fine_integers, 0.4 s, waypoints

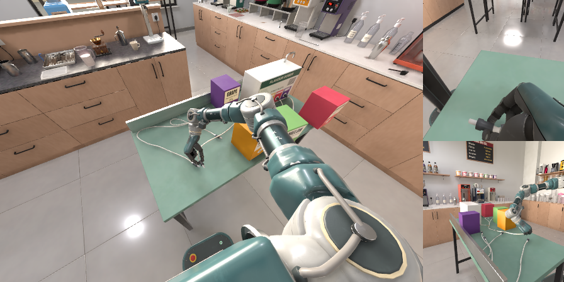R 466 -118 62, -57 -26 -78, -18 97 -19, 2, tips 16 35 124, 16 58 125, 7 45 62, -10 43 56, -22 42 51. Base. Camera 123 -33 685, 56 -24 -80, -40 -92 0
46558,-11810,6222,1524,-24896,3131,190,1565,3461,12408,1610,5794,12530,662,4509,6244,-1015,4303,5573,-2183,4155,5056,0,0,0

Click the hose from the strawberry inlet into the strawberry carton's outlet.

47482,-15280,6156,6255,-24667,5212,0,1775,5471,11616,1882,3890,11724,658,4514,6240,-1029,4330,5561,-2141,4156,5048,3,8,1
